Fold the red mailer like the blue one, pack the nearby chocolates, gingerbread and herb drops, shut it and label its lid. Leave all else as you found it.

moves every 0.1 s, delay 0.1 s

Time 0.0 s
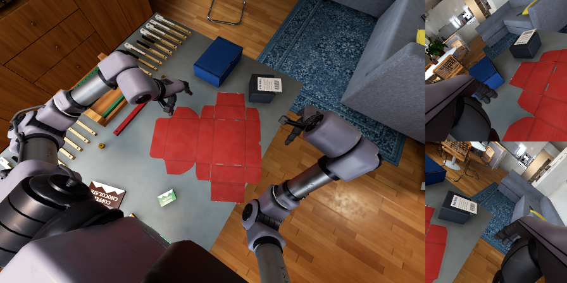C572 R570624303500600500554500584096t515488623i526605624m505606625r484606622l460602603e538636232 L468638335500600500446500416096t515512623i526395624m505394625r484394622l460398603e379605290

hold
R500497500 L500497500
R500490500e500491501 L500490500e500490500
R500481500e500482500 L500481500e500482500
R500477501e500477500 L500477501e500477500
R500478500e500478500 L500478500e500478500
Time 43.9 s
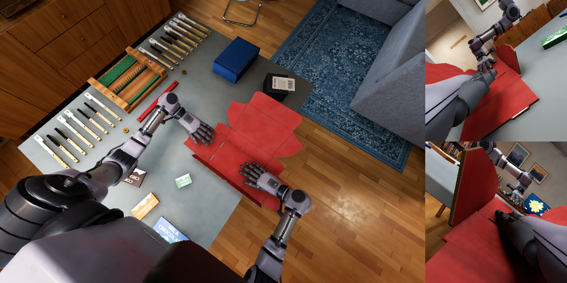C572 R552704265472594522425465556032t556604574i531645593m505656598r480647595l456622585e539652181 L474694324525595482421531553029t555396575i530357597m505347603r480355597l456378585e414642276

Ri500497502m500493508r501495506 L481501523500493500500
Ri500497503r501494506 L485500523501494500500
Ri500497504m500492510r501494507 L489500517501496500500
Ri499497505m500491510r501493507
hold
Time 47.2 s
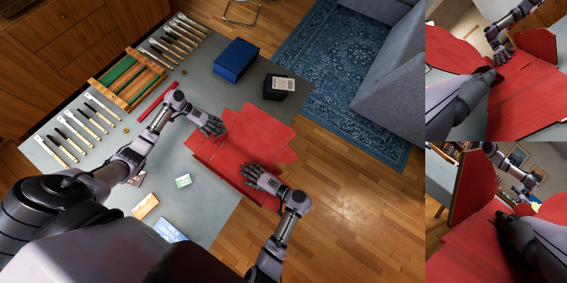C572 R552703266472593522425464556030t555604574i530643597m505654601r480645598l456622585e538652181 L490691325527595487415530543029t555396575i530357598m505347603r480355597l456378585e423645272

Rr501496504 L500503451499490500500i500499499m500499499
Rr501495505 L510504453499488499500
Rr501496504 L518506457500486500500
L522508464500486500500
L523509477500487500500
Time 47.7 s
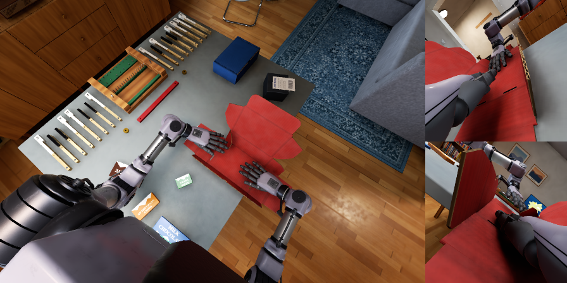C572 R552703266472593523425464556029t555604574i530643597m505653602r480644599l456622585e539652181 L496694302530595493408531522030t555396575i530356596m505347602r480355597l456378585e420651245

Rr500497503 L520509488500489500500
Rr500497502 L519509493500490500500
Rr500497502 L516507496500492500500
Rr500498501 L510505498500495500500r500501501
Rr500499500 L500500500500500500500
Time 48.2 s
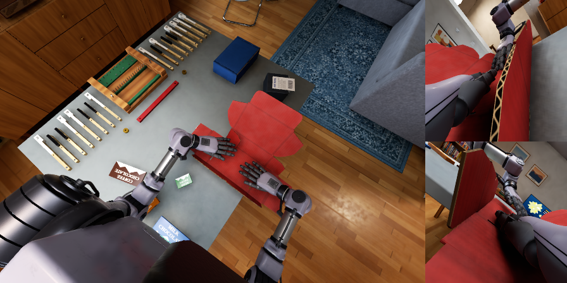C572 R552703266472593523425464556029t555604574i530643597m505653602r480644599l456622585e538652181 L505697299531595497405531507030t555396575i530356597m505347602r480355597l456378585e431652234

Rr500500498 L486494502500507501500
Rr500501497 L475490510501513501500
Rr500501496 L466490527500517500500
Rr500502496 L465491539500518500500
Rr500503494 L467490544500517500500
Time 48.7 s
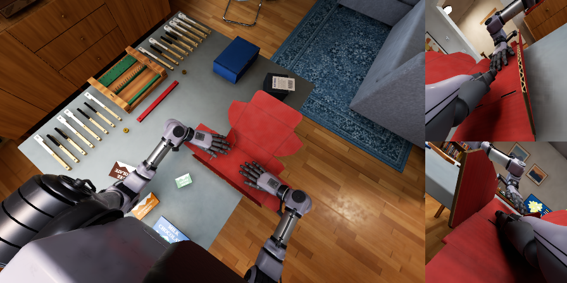C572 R552703265472593522425464556030t555604574i530644596m505654601r480646596l456622585e538652181 L495694305530595492408531525031t555396575i530356597m505345600r480356598l456378585e421651245

Rr500500499 L464493537499513500500m500503504
Rr500498503 L448498522499509500500m500502502
Rm500485514r500499503 L439502508500507501500m500501501
Ri499494507r500499503 L450503496500506501500
L465502489499505500500
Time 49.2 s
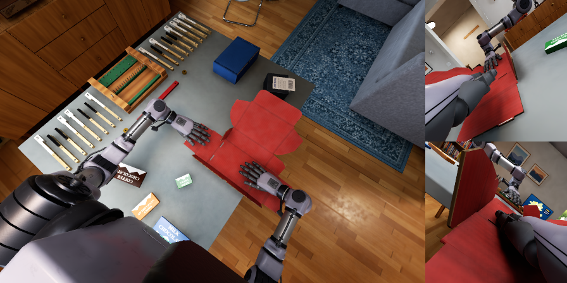C572 R552703265472593522425464556030t555604574i530644596m505654601r480646596l456622585e539652181 L469692317528595486416531544029t555396575i530356597m505347602r480356598l456378585e399638268

L462502485499504500500
Rr500499501 L462502486500503501500
Rm500484515r500498502 L476502491
Rr500499501 L493501497
Rr500498502
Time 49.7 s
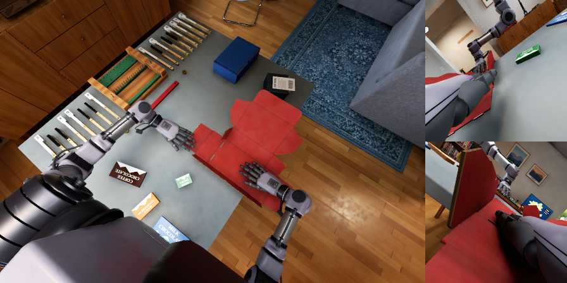C572 R552703265472593522425464556030t555604574i530644596m505654601r480646596l456622585e539652181 L456693312527595485418531548029t555396575i530356597m505347602r480356598l456378585e386630267

hold
L494500491500501500500
Ri499494507 L481500469500503500500
Rm500484515 L472500452500505500500
Ri499494506 L475499449499505500500
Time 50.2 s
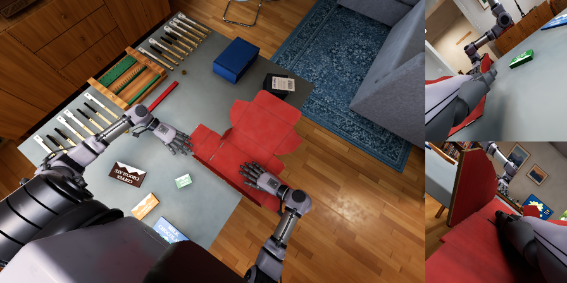C572 R552703266472593522425464556030t555604574i530644597m505654601r480645597l456622585e539652181 L450692301526595484419530551029t555396575i530356597m505347602r480356598l456378585e377623263

Ri499493507r500498502 L489499458499504500500
Rm500484515 L506501467
L520502474
Ri499494506m500484515r500498503 L526502478
L525501491
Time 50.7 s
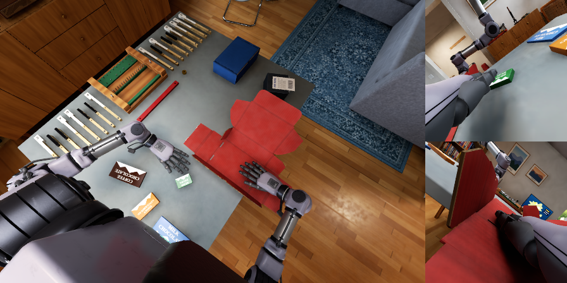C572 R552703266472593522425464556030t555604574i530643597m505654601r480645597l456622585e539652181 L454693285525595483421531553029t555396575i530356597m505347602r480356598l456378585e375624253

Rm500483515 L521500519500502500500
L518498541500503500500
Rm500483516r500498502 L519498544500504500500
L523499532500504500500
L528500521500504500500
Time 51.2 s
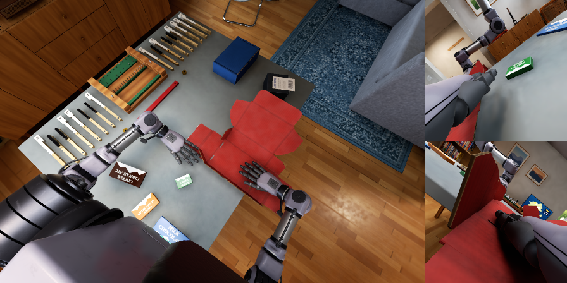C572 R552703266472593523425464556029t555604574i530643597m505654602r480645597l456622585e539652181 L465692300525595481425531558029t555396575i530356597m505347602r480356598l456378585e393638260

L531501516500505500500r500499499
Ri499494507 L535502518500506500500
L538503518500508500500
L540503512500508501500
L540503503500507501500m500499499
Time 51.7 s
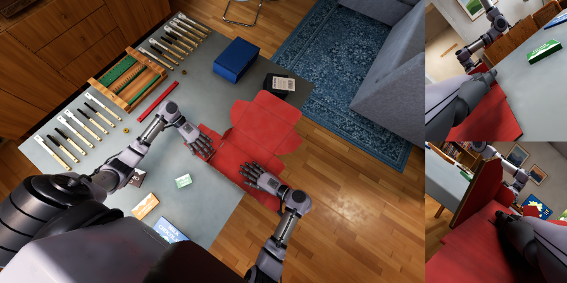C572 R552703266472593523425464556030t555604574i530643597m505654602r480645597l456622585e539652181 L483693309523595478432532567029t555396575i530356597m505347603r480355597l456378585e422647267

Ri499494506r500498502 L539504494500506501500
L533505488501506501500
L522506484501505500500
Rm500483515 L510506482500504500500
L502506480500503500500
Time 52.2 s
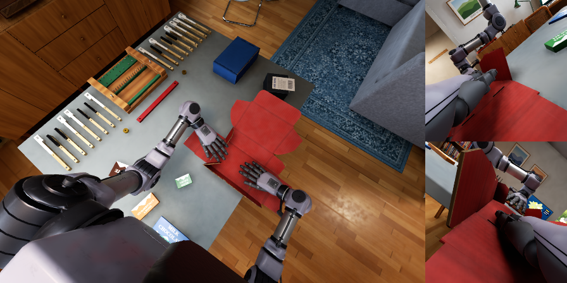C572 R552703266472593522425464556029t555604574i530643597m505653602r480645597l456622585e539652181 L497696304520595476439531573030t555396575i530356596m505346602r480355597l456378585e440649264

L500505483
L500504488500501500500
L499502496
L499498508500498500500i500501500
L494494517500496500500
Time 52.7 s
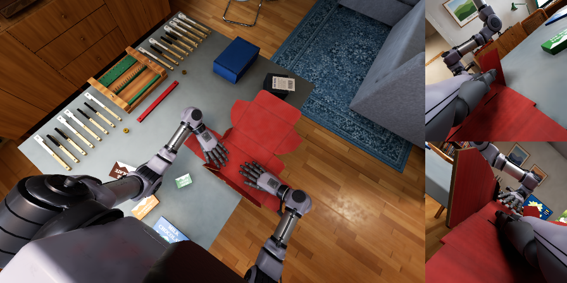C572 R552703266472593522425464556029t555604574i530643597m505653602r480645597l456622585e539652181 L497697300520595476440531573030t555396575i530357597m505346602r480355597l456378585e440650261

L482493522500495501500i500501501
Ri499495506 L469493521500494501500
L459494519500493500500
L458493517500493499500
Ri499496505 L463490520501495496500i500499500
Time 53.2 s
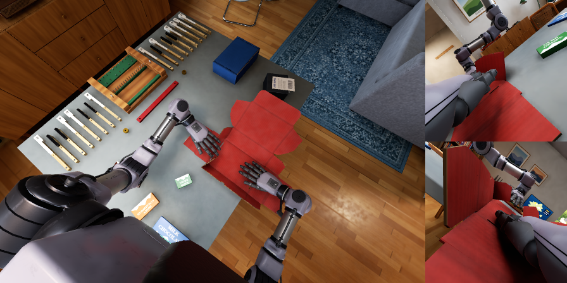C572 R552703266472593522425464556030t555604574i530643597m505653602r480645597l456622585e538652181 L483692311523595478432532566031t555396575i530357597m505342596r480355597l456378585e422646269

Ri499496504 L473483520501496494500m500505506
Ri499495505 L486473515502496491500m500504504
L497467505502494489500m500501501
L504463494503492486500
Ri499496504 L509465488503491485500
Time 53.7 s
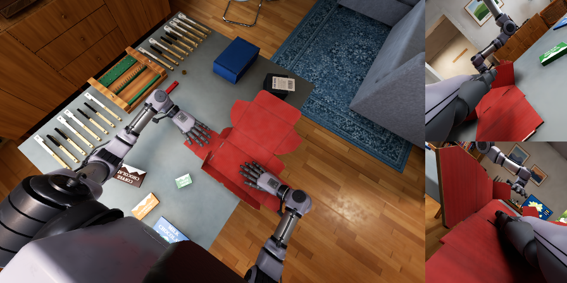C572 R552703266471593522425463556029t555604574i530643598m505653602r480644598l456622585e539652181 L478678317540590485431541560029t555396575i530357597m505347602r480355597l456378585e402638273

Ri499496503 L513478485502492488500
Ri499496503m500484514r500499502 L518491481502493491500
Ri499496503 L527499473502495493500
Ri499497502 L536505463502497494500
Ri499498500m500485514r500498503 L545512455501498496500
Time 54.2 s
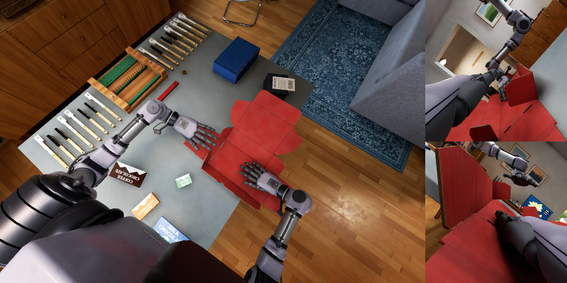C572 R552703266471593522425463556029t555604574i530643598m505653602r480645598l456622585e539652181 L490673305555583494432549554029t555396575i530357597m505347602r480355597l456378585e399641261

Ri500499499r501497503 L542514458
Ri500499499r501496505 L525509474500499499500
Ri500499499r501495505 L507503492
Ri500501498r500499501
Ri499498502r501497503
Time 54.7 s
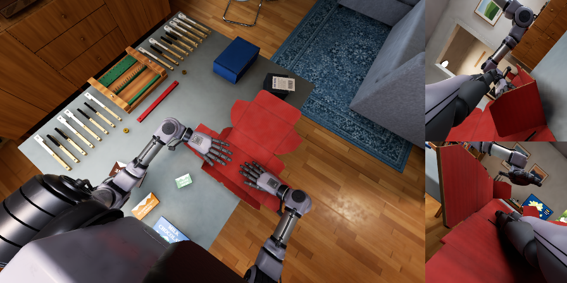C572 R552703266472593523425464556030t555604574i530644594m505654601r480645597l456622585e538652181 L502676294557582495432550554029t555396575i530357597m505347602r480355597l456378585e413649247

R498508497r500498501
R495508499i500498503m500483516
R492508501i500499503m500482516
R490508502r500499502
R488508503i500501500r500500501
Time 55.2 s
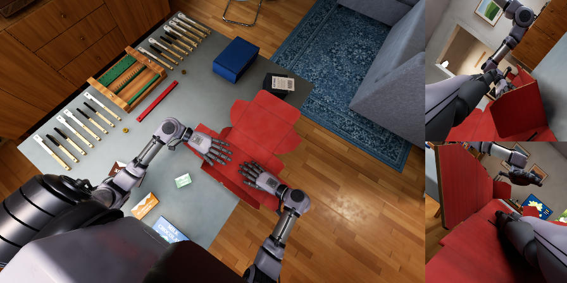C572 R551703266472593523426464556029t555604574i530643596m505653602r480645597l456622585e537653182 L502676294557582495432550554029t555396575i530357597m505347602r480355597l456378585e413649247

R487509504i500499502r500499502
R489508503i499498503
R492508501i500498502m500483515
Rm500483515
Ri500499501m500485514r500499500
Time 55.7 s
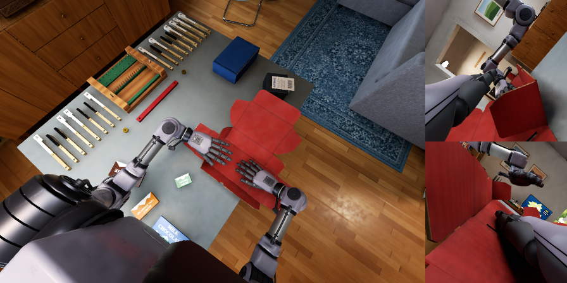C572 R548703268471593523426463556029t555604574i530643597m505652603r480644598l456622585e534653183 L502676294557582495432550554029t555396575i530357597m505347602r480355597l456378585e413649247

hold
L498503500
L498508499501498499500
Rr500500501 L498512498502497499500
L498514498502497499500
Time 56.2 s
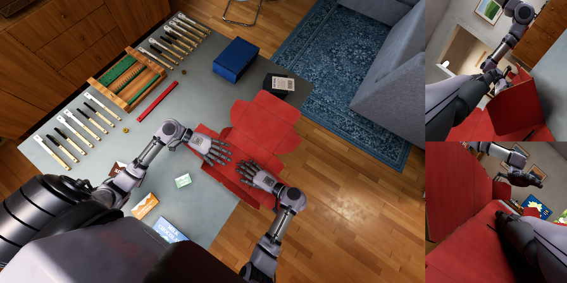C572 R548703268471593523426463556029t555604574i530643597m505653602r480644597l456622585e534653183 L502679294558582497432550553029t555396575i530357597m505347602r480355597l456378585e413649245

L499513500
Rm500485515r500499501 L499512501
L500510502
Rm500485514 L500510502t502501500
Rm500486513 L502511502
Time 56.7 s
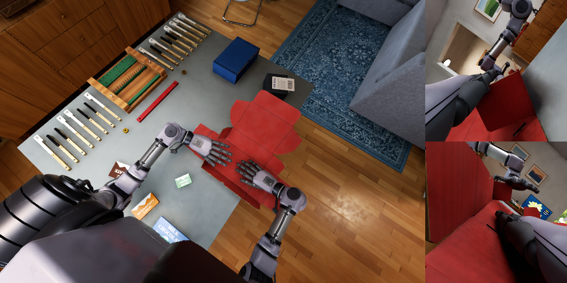C572 R548703268471593523426463556029t555604574i530643597m505653603r480645598l456622585e534653183 L503683295558582498431550552027t550394574i530357597m505347602r480355597l456378585e415650245

L503511503
Ri500498502 L504512503t508503500
L504513505t509503500
L504514506t510504500
L503515505t511504500
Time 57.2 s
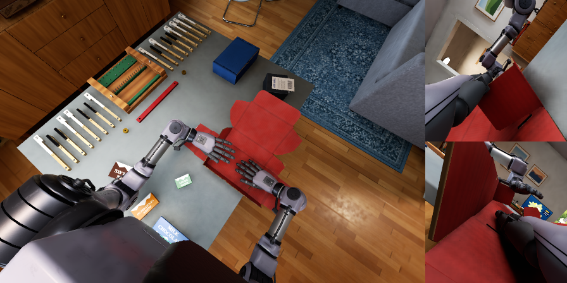C572 R548703268471593523425463556029t555604574i530643596m505653602r480645598l456622585e534653183 L506684299557582497430550551027t549394574i530357597m505347602r480355597l456378585e421651248

L503516504t512505500
Ri500498503 L502518504502500499500t513505500
L501518503t514506500
L500513499502500498500t515506500
Lt513506501
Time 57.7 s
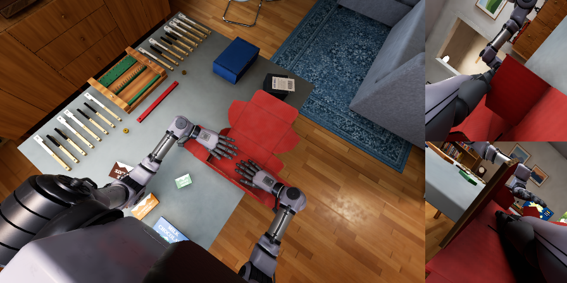C572 R548704268472593523425464555030t555604574i530644596m505654602r480645597l456622585e534653183 L509687303555583495430550551029t555396574i530357597m505347602r480355597l456378585e426651251

Lt510505501
hold
R498505498
R499498500m499485513 Lt505504502
R499491501r501498502
R499487501r500500501 Lt505504502
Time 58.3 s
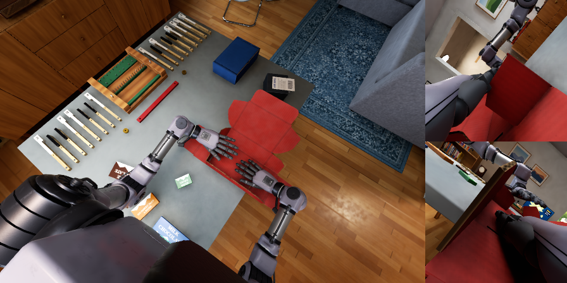C572 R548702268472594522425465555027t555604574i530642599m505650605r480644598l456622585e533653184 L509687303555583495429550551030t556396574i530357597m505347602r480355597l456378585e426651251

R502485497i500501499m499488509r500501499 Lt506503502
R508484492i500502498 Lt509505502
R520484483499501500500m499497503 Lt508504501
R540488469500502501500i500501498m500511492r500499500 Lt507504501
R557493457501502501500i500501498m500512490r500503496
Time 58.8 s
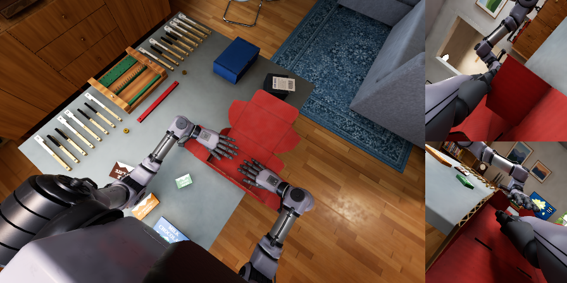C572 R553694265475595520425468557022t555604574i530644597m505638615r480642601l456622585e541652177 L509687302555583495429549550030t556396574i530357597m505347602r480355597l456378585e426651251

R569497449501502502500m500510491 Lt506503501
R568499453502503503500i500501498m500507493 Lt508504501
R559500463502504504500i500502497m500504496
R549501483503506504500i500502497 Lt506503501
R544503508505510504500r500499500
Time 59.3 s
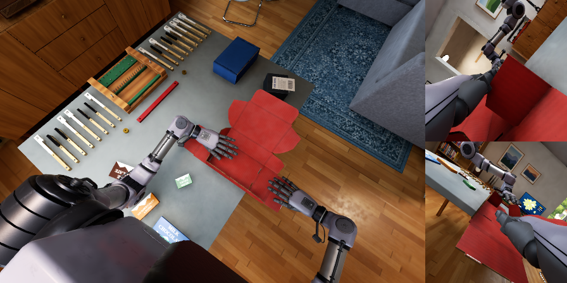C572 R585692245471593524429463560028t555604574i530641600m505653602r480642601l456622585e574638158 L509687303555583495430550551029t555396574i530357597m505347602r480355597l456378585e426651251

R541504527506513505500r500503496
R538506536506514506500
R533510544505514507500
R525516556504513508500
R516518563503511509500
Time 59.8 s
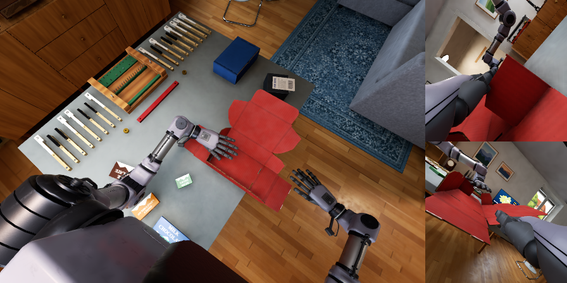C572 R603695259469587538447451569028t555604574i530641600m505653602r480642602l456622585e579638173 L509687302555583496429549551029t556396574i530357597m505347602r480355597l456378585e426651251

R510514555502508506500
R506509543501505504500
R490505540
R471502541500501500500r500499500
R452503544r500503496
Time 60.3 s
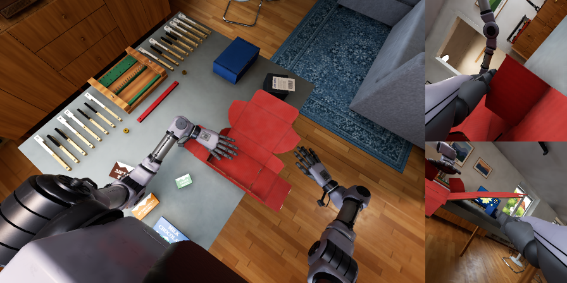C572 R605700289465582546462443573028t555604574i530641600m505653602r480642601l456622585e580633208 L509687303555583496430549551029t556396574i530357597m505347602r480355597l456378585e426651251

R447502543
R458498533500499499500
R474495517499498499500 Lt508504500
R484488504497494497500 Lt509504500
R485483496495489494500
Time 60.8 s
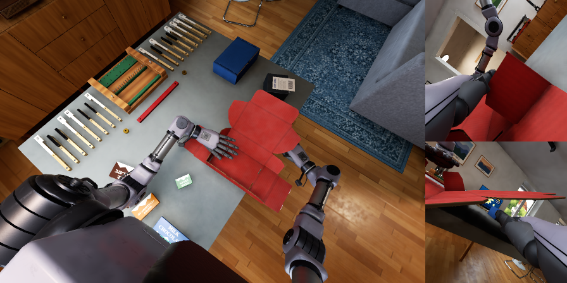C572 R586699305465582545460444573028t555604574i530641600m505653602r480642602l456622585e568638212 L509687303555583496429549551029t553395575i530357597m505347602r480355597l456378585e426651251

R482477491494484492500
R479475490493482490500 Lt510505500
R477478489493483490500t501500500
R476483488494485491500t500500501
R475489484495489493500t499500500
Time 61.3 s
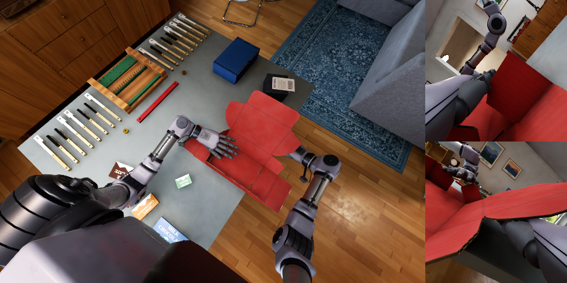C571 R576687301470592526433460563028t556604574i530641600m505653602r480642601l456622585e559642213 L510687303555583495430550551029t554396574i530357597m505347602r480355597l456378585e427651251

R475494482496493495500t500500501 L495512493502501498500t511505501
R480497484497496497500t501500500 L494513491499503500500t511505501
R486499489499498498500 L493514490496505502500
R494500494 L493515489493507504500t508505500
R497501496500499500500t502499500 L492516487490509506500t508504500
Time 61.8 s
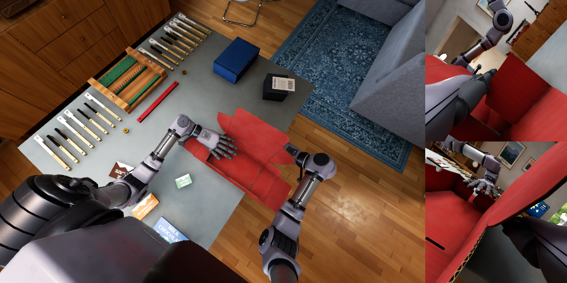C572 R567684295475595519425469558028t555604574i530641600m505653602r480642601l456622585e551645210 L508688301550585487429549551030t556396574i530357597m505347602r480355597l456378585e429651254

R499501498 L491517487488510508500
R501501498 L491517486488510508500
R507501499 L492516488492507504500
R514501499 L493514490496504501500t507504501
R512501499t499500500
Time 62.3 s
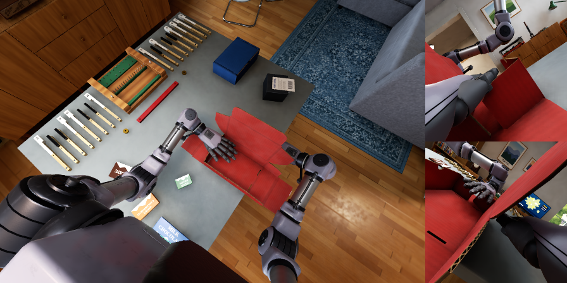C571 R569684295475595519424468557029t557603574i530641600m505653602r480642601l456622585e554644211 L506690298535587465430549552031t559397574i530357597m505347602r480355597l456378585e436651260

L497514490t505503501
Lt504503501
Lt503502501
hold
R499501496 Lt503502501
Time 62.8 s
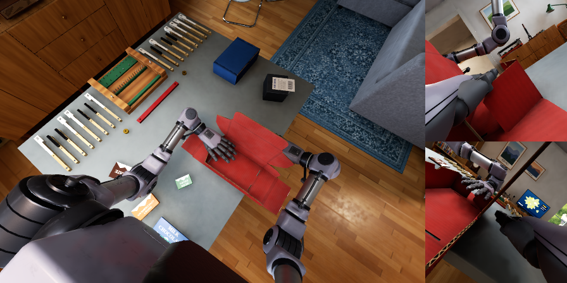C571 R572684296475595519424468557029t555603574i530641600m505653602r480642601l456622585e555644211 L505690298534587465430549553031t558397574i530357597m505347602r480355597l456378585e436651260

R506501494r500499500
R517501491r500503496 Lt502501500
R528502484 Lt502501500
R532503475 Lt502501500
R536505465500500501500 Lt501501501
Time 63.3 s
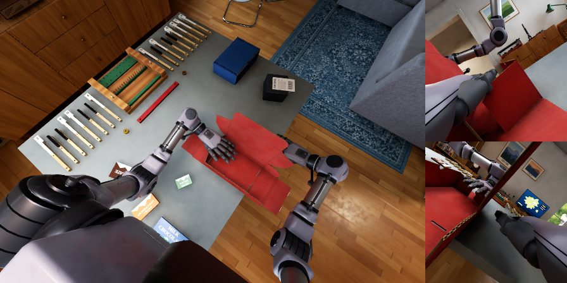C571 R581684291475595519424468557029t555603574i530641600m505653602r480642602l456622585e563642208 L505690298534587465430549553029t555396574i530357597m505347602r480355597l456378585e436651260

R541506457 Lt501501501
R548508450500500501500 Lt500500501
R552510444501500501500 Lt499500500
R542508454 Lt498500500
R522504474500500501500
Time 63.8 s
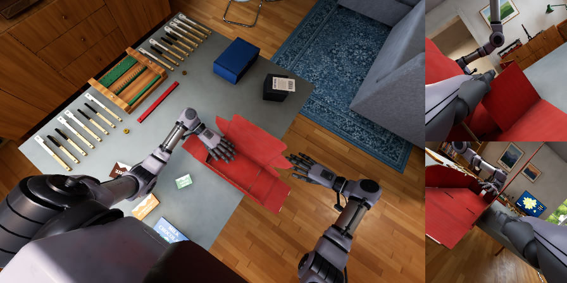C572 R605688269473594521425466556029t555603574i530641600m505653602r480642601l456622585e581637193 L505690297535587464431549553028t549394574i530357597m505347602r480355597l456378585e435650260

hold
R499502497 Lt502501501
Lt504501501
Lt503501501
hold
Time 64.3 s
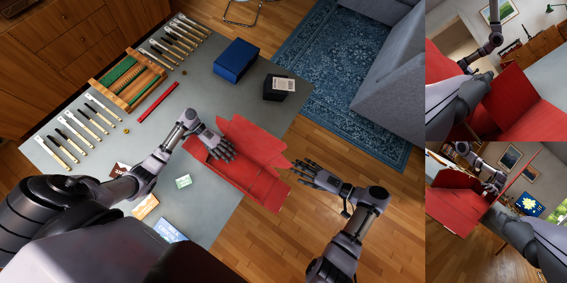C571 R606688267472594521425465556029t555603574i530641600m505653602r480642601l456622585e582636192 L505690297535587465431549553027t549394574i530357597m505347602r480355597l456378585e435651260

hold
R500501495
hold
hold
hold
R486509503503500496500
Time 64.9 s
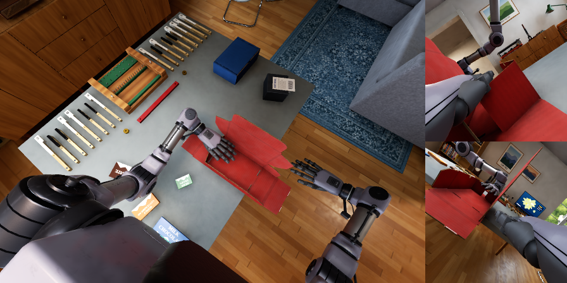C571 R606688267472594521425465556029t555603574i530641600m505653602r480642601l456622585e582636192 L505690297535587465431549553027t549394574i530357597m505347602r480355597l456378585e435651260

R473517507506500492500
R468518504508499491500r500499500 Lt502501500
R477510498508498492500r500503496
R483504491508495493500
R486502486507492495500
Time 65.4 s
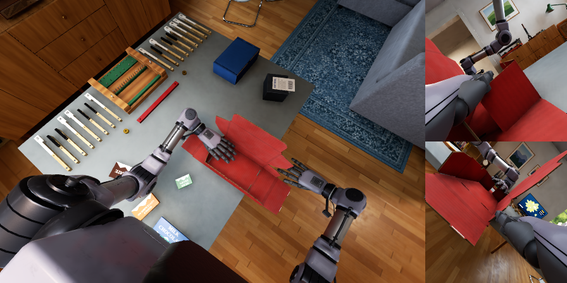C571 R594694269484593532419469550029t555603574i530641600m505653602r480641602l456622585e571644184 L505690297535587465431549553027t548394574i530357597m505347602r480355597l456378585e435651260

R487501482506489497500 Lt503501501
R485501481503488499500i500502498
R480502479501489500500i500502497
R477503480500492500500
R475503488500495500500i500502496 Lt502501500
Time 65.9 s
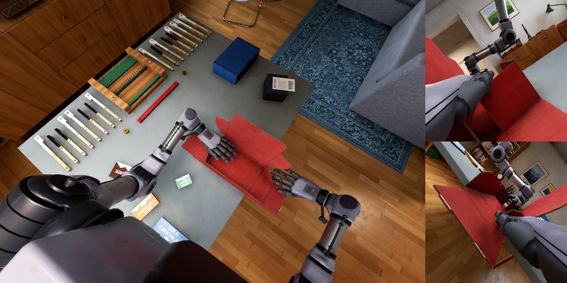C571 R586694260481592535411469532029t555603574i530641600m505653602r480642601l456622585e568645177 L505690297535587465431549553027t549394574i530357597m505347602r480355597l456378585e435651260

R475501498 L499513493498500500500t503501500
R474499505i500503496
R474499505m500501499
R471499504
R468500501
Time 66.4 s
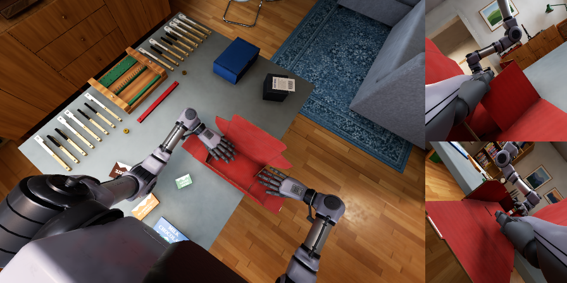C572 R572694262480592535410469531029t555603574i530641600m505653602r480641602l456622585e558649177 L505690297535587465431549553027t550394574i530357597m505347602r480355597l456378585e435651260

R463503502
R464506505r500504495 Lt503502501
R476505511r500503496
R491503513
R501501510499500500500r500499500
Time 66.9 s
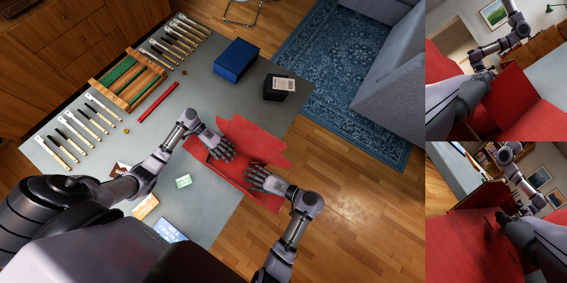C572 R559696267480592535410469531029t555603574i530641600m505653602r480642601l456622585e544652181 L505690297534587465431549553028t549394574i530357597m505347602r480355597l456378585e436651260

R503501502r500503496 Lt503501501
R510498492
R521495484 Lt501501500
R532494482 Lt502501500
R536496484
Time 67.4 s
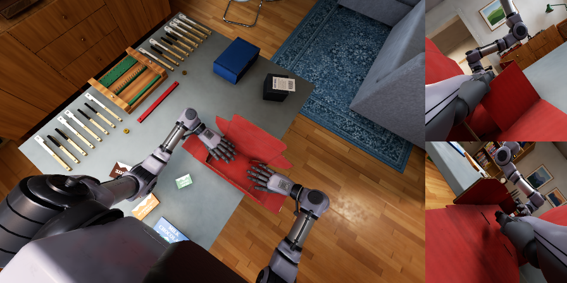C572 R566694265480592534410469531029t555603574i530641600m505653602r480642601l456622585e552650179 L505690297534587465431549553027t548394574i530357597m505347602r480355597l456378585e436651260

R536498482r500499500 Lt503501500
R534499476501501500500r500503496 L498513492497500500500
R528500466505504498500 L499512492496501501500
R522500457508507497500 L499510491494503503500
R516500452510508496500 L500508489491504506500
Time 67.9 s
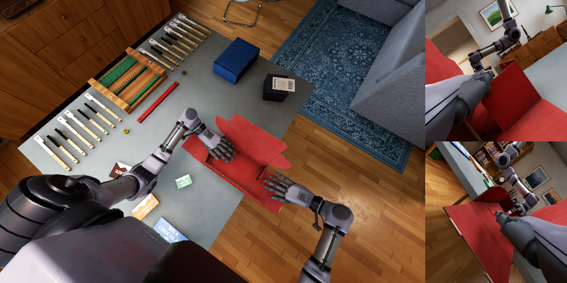C572 R582693252484590541411469533029t555603574i530641600m505653602r480642602l456622585e568643162 L505690297533587463431549553028t549394574i530357597m505347602r480355597l456378585e437650260

R511500453510508496500 L500507488488506508500
R505500456508506497500 L500507486486507509500
R501500459507505497500 L499507486485507510500
R500500473 L499508489488505508500
L499509494491503506500
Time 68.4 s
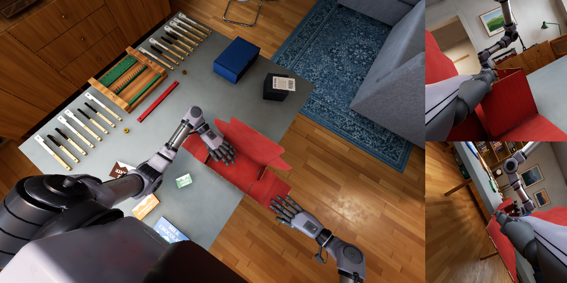C572 R586693232494584553413469539029t555603574i530641600m505653602r480642601l456622585e576625135 L505689292522584451432549554028t551395574i530357597m505347602r480355597l456378585e442650262

R499500500
R500500499500500500500 Lt501500500
Lt502500500
hold
R493502489501501499500
